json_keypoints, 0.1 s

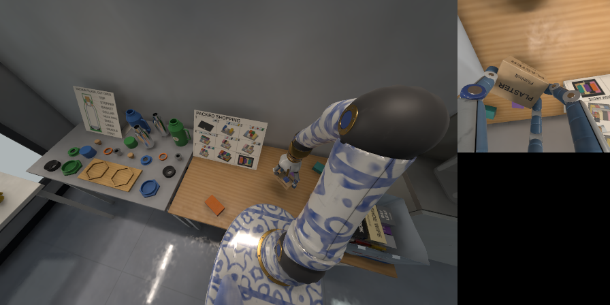R 391 4 191, 0 1 -100, 64 77 0, 61, tips 0 -72 150, 15 15 149, -15 15 149. Base. Camera 9 169 848, 55 14 -83, 26 -97 0
{"arm": {"points": [390.6, 3.7, 310.8, 364.9, -26.7, 190.7, 416.2, 35.4, 191.0], "thumb": [0.0, -72.2, 149.8], "index": [15.1, 15.4, 149.2], "middle": [-14.7, 15.2, 149.2]}, "base": [0.0, 0.0, 0.000]}

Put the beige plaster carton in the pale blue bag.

{"arm": {"points": [386.5, -29.4, 320.5, 359.0, -48.6, 200.7, 412.7, -11.2, 200.3], "thumb": [0.0, -55.3, 153.0], "index": [11.5, 5.2, 146.1], "middle": [-11.2, 4.7, 146.6]}, "base": [0.1, 0.1, 0.000]}
